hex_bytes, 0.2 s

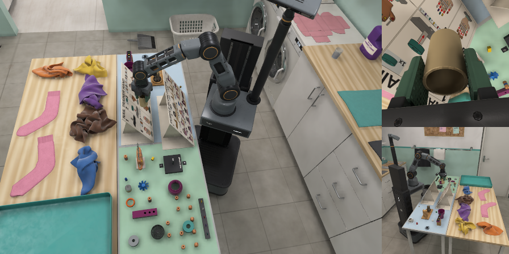R -179 1061 904, -1 100 -1, 93 1 -36, 44. Base. Camera 1347, 6 83 56, 100 -7 0

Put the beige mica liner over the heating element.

A0461676B800800800A2B800800800
